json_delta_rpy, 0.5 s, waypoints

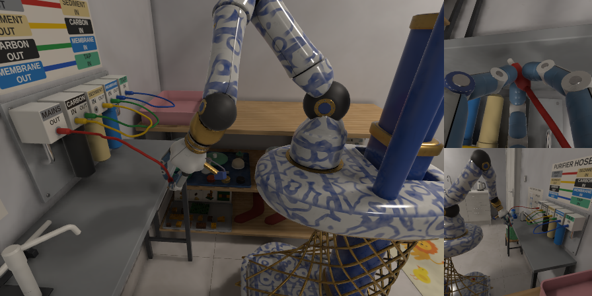R 456 110 871, 50 -24 -83, 65 74 18, 9, tips 0 -10 145, 12 7 146, -12 6 146. Base. Camera 297 602 1226, 5 -89 -46, -100 -6 1

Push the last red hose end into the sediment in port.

{"arm": {"position": {"x": 10.6, "y": -14.4, "z": 78.9}, "rotation": {"roll": -21.5, "pitch": 9.5, "yaw": 21.2}, "grip": 0.00, "thumb": {"thumb_x": 0.0, "thumb_y": 7.0, "thumb_z": -3.0}, "index": {"index_x": -19.0, "index_y": -6.0, "index_z": -10.0}, "middle": {"middle_x": 20.0, "middle_y": -6.0, "middle_z": -11.0}}, "base": {"forward": -0.1, "left": 0.0, "turn_left": 0.0}}
